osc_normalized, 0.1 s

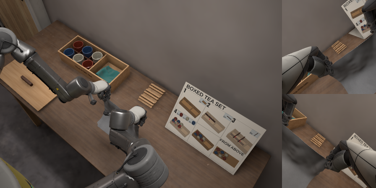R 648 -126 177, 2 -3 -100, 100 7 2, 0, tips 18 45 135, 24 55 136, 6 53 136, -11 51 132. L 645 87 177, 2 0 -100, -100 4 -2, 0, tips 18 -45 135, 27 -56 136, 6 -54 135, -11 -52 131. Base. Camera 224 -554 1300, 41 38 -83, 66 -75 -2

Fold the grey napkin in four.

[0.040, 0.000, -0.036, 0.004, 0.008, -0.006, 1.00, 0.000, 0.000, 0.000, 0.000, 0.000, 0.000, 0.000, 0.000, 0.000, 0.000, 0.000, 0.000, 0.042, 0.001, -0.040, 0.000, 0.000, 0.000, 0.99, 0.000, 0.000, 0.000, 0.000, 0.000, 0.000, 0.000, 0.000, 0.000, 0.000, 0.000, 0.000, 0.000, 0.000, 0.000]
